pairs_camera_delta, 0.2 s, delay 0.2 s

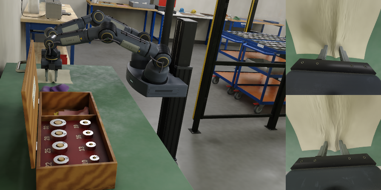R -586 -169 1873, -12 92 37, -95 0 -31, 38. L -527 -92 1696, -15 88 45, 95 0 31, 38. Base. Camera 616, 12 -92 -37

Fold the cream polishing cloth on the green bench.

R: position x=+0 y=+3 z=+1 rotation rx=+0.0 ry=+0.0 rz=-0.1 grip=-6 | L: position x=+0 y=+3 z=+1 rotation rx=+0.1 ry=+0.1 rz=-0.1 grip=-6 | base forward=+0 left=+0 turn_left=+0.0
